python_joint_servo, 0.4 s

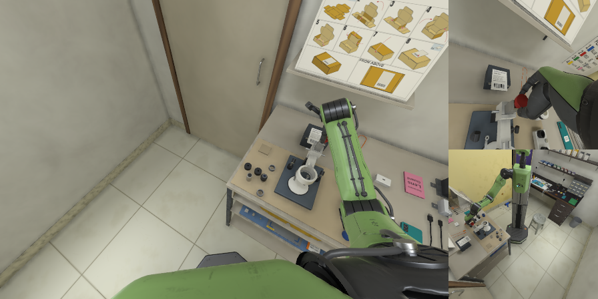R joints 21 34 94 -98 56, 524 -453 249, -1 -1 -100, 43 -90 0, 15, tips 9 26 124, 20 67 126, 7 44 70, -10 41 62. Torso joints 897. Base. Camera 122 -8 801, 57 -6 -82, -11 -99 0
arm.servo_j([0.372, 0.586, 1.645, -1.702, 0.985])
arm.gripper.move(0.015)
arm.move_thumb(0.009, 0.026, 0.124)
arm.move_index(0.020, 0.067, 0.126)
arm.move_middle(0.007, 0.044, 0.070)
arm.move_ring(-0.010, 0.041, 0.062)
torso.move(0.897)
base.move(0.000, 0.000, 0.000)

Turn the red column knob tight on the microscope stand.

arm.servo_j([0.374, 0.585, 1.643, -1.703, 0.985])
arm.gripper.move(0.019)
arm.move_thumb(0.017, 0.022, 0.124)
arm.move_index(0.014, 0.072, 0.126)
arm.move_ring(-0.010, 0.041, 0.063)
